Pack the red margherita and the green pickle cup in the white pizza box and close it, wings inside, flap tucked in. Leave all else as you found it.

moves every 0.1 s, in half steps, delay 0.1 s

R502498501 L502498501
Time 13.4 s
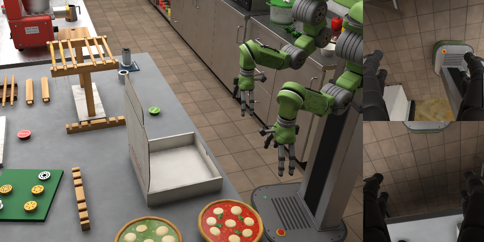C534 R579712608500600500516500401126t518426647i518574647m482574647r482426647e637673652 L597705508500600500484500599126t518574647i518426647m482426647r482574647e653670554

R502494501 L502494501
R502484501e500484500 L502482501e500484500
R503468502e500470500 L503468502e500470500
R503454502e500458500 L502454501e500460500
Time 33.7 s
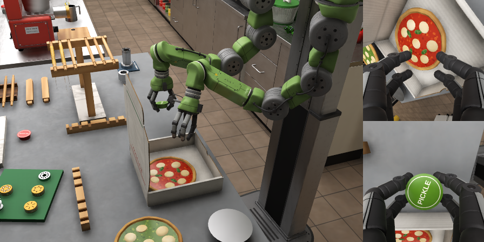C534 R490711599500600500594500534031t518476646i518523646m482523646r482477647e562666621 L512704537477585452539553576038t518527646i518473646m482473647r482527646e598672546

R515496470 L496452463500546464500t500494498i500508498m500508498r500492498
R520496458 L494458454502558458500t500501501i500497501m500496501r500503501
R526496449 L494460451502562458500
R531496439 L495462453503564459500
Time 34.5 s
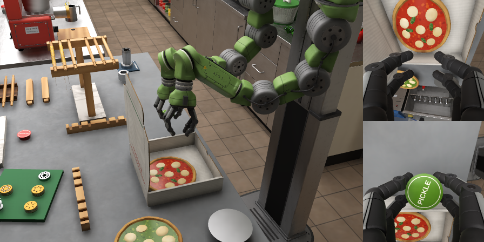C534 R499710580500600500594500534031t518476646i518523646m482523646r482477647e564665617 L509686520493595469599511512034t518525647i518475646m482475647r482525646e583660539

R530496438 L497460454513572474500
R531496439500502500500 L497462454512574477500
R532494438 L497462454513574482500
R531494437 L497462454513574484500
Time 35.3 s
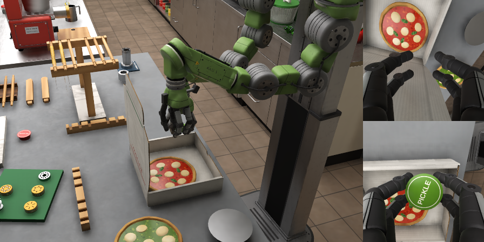C534 R511710553500600501594500533031t518476646i518523646m482523646r482477647e564662607 L506670500502600490554491416034t518525647i518475646m482475647r482525646e575636525

R508538488 L496464457513576497500
R503542497 L497462458513576500500
R503544503 L497464458511576504500
R503542503 L497464458511576507500
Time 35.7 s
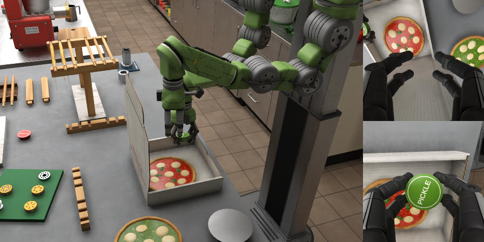C534 R513718549500600501594500533031t518476646i518523646m482523646r482477647e564665606 L505663491502600500499500400034t518525647i518475646m482475647r482525646e572626517

R501538502e500510500 L497464458511576507500e492444465
R501534502e500514500 L496462457510578510500e490444465
R501528502e500512500 L496462457508578514500
R501522502e500510500 L496466460507576515500
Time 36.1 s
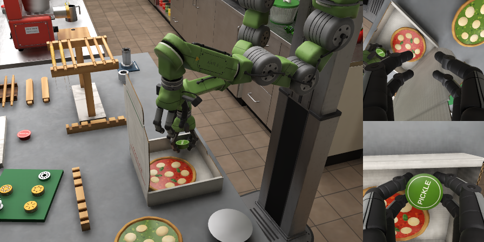C534 R513727549500600501594500533031t518476646i518523646m482523646r482477647e564667606 L504655481499600509444507417034t518525647i518475646m482475647r482525646e570616509

R501514502 L487468462504570515500
R503510503 L474476464503560513500e471470464
R501504502 L450490473503540510500e459464468
R501502502 L434502481501522507500e446468474
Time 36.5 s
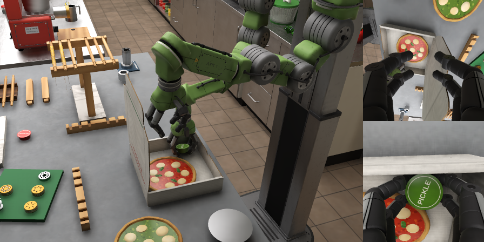C534 R513731549500600501594500533031t518476646i518523646m482523646r482477647e565669606 L500649472496599515410503457034t518525647i518475646m482475647r482525646e566610501

L440508489498510504500e453474483
R500500503 L456506497e468480492
L478504502e483492498
Le493502501
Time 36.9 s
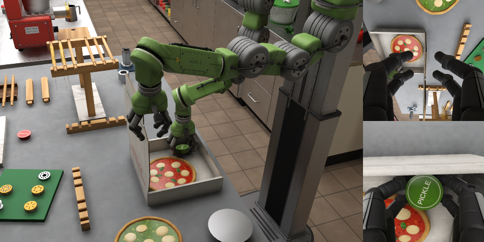C534 R513732549500600501594500533031t518476646i518523646m482523646r482477647e565669607 L487650468495598517405501468034t518525647i518475646m482475647r482525646e556603497

hold
hold
R501498502
hold
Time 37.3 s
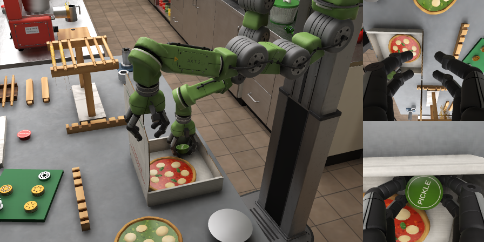C534 R513731549500600500594500533031t518476646i518523646m482523646r482477647e565669607 L487650468494598516406500467034t518525647i518475646m482475647r482525646e556603497

L502498506
R500498503 L503498507
hold
hold
